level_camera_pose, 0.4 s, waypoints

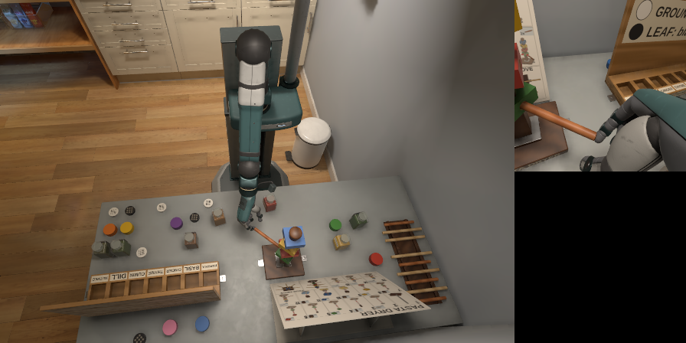R 29 977 357, 44 89 -14, -63 19 -76, 11, tips 15 29 124, 14 67 126, 6 44 74. Base. Camera 1115, 3 86 51, 100 -3 0
R507744339544589486437519424011t500500500i500500500m500500500 B500500500

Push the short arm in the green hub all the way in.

R508743338545588486437520425008t500501500i502493499
